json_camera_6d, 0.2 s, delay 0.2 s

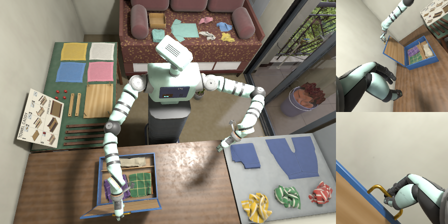R -242 539 967, -6 74 67, 12 67 -73, 0, tips 13 31 104, 20 40 105, 4 39 104. L 317 214 1129, -16 49 85, 75 -50 43, 25, tips 12 -20 105, 18 -58 105, 3 -58 105. Base. Camera 1580, 9 -45 -89
{"right": {"position": [-0.242, 0.539, 0.967], "rotation": [0.992, -0.035, 0.125, 0.115, 0.671, -0.732], "gripper": 0.000, "thumb": [0.013, 0.031, 0.104], "index": [0.020, 0.040, 0.105], "middle": [0.004, 0.039, 0.104]}, "left": {"position": [0.317, 0.214, 1.129], "rotation": [-0.640, -0.711, 0.292, 0.752, -0.500, 0.429], "gripper": 0.025, "thumb": [0.012, -0.020, 0.105], "index": [0.018, -0.058, 0.105], "middle": [0.003, -0.058, 0.105]}, "base": [0.000, 0.000, 0.000]}

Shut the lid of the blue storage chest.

{"right": {"position": [-0.244, 0.514, 0.975], "rotation": [0.991, -0.041, 0.127, 0.120, 0.692, -0.712], "gripper": 0.000, "thumb": [0.015, 0.046, 0.098], "index": [0.016, 0.030, 0.100], "middle": [0.003, 0.037, 0.102]}, "left": {"position": [0.318, 0.214, 1.129], "rotation": [-0.640, -0.710, 0.294, 0.752, -0.500, 0.430], "gripper": 0.025, "thumb": [0.013, -0.020, 0.104], "index": [0.018, -0.059, 0.105], "middle": [0.003, -0.058, 0.106]}, "base": [0.000, 0.000, 0.000]}
